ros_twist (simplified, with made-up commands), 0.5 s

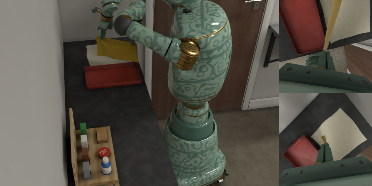R 546 -164 1001, 24 -6 -97, -19 -98 1, 2. L 364 -124 1001, 12 -2 -99, -19 -98 -1, 2. Base. Camera 126 1614 2047, 9 -78 -63, -99 -12 0

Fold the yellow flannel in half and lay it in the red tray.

right_twist: {linear: {x: -0.003, y: 0.159, z: -0.003}, angular: {x: 0.00, y: -0.01, z: 0.32}}
right_gripper: {position: 0.003}
left_twist: {linear: {x: -0.010, y: 0.102, z: -0.003}, angular: {x: -0.01, y: 0.01, z: 0.32}}
left_gripper: {position: 0.003}
cmd_vel: {linear: {x: 0.000, y: 0.000}, angular: {z: 0.000}}
